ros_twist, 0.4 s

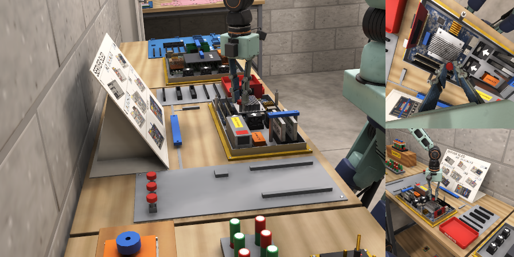R 398 -132 74, 0 0 -100, -69 72 0, 20. Base. Camera 633 1080 511, -7 -92 -40, -99 10 -6

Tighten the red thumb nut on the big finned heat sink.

twist: {linear: {x: 0.000, y: 0.000, z: 0.000}, angular: {x: 0.00, y: 0.00, z: 0.00}}
gripper: {position: 0.034}
cmd_vel: {linear: {x: 0.000, y: 0.000}, angular: {z: 0.000}}
